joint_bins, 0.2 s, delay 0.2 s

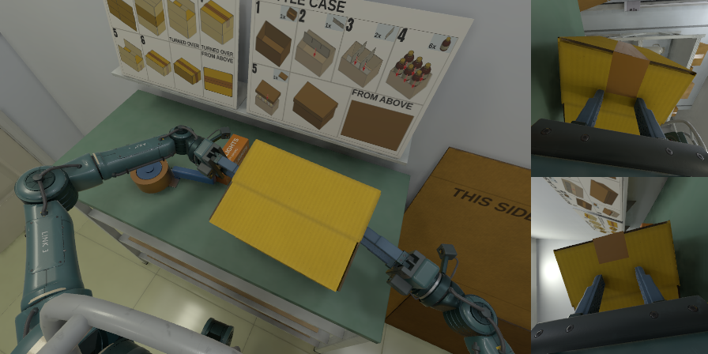R joints 51 76 -55 118 -7 32 -16, 444 -158 157, 33 94 4, 26 -5 -96, 50. L joints 101 53 -111 84 11 73 -27, 474 134 160, -20 -98 -2, -26 4 96, 50. Torso joints 255. Base. Camera 167 -62 679, 52 24 -82, 41 -91 -1

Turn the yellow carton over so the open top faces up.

155 134 103 136 102 114 195 117 135 136 118 143 133 108 160 116 129 128 128 128
